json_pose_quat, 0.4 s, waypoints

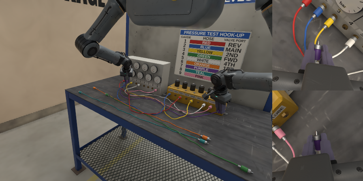R 350 -186 85, 30 -15 -94, -44 -90 0, 16. L 296 515 99, 42 33 -85, 61 -79 0, 16. Base. Camera -564 -329 492, 70 61 -37, 67 -74 5
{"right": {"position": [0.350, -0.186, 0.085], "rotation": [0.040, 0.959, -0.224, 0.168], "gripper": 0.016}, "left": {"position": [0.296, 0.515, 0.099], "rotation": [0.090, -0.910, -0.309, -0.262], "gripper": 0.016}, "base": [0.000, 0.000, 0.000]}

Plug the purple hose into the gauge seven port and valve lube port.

{"right": {"position": [0.366, -0.164, 0.086], "rotation": [0.008, 0.983, -0.053, 0.174], "gripper": 0.000}, "left": {"position": [0.314, 0.436, 0.099], "rotation": [0.028, -0.955, -0.105, -0.275], "gripper": 0.000}}
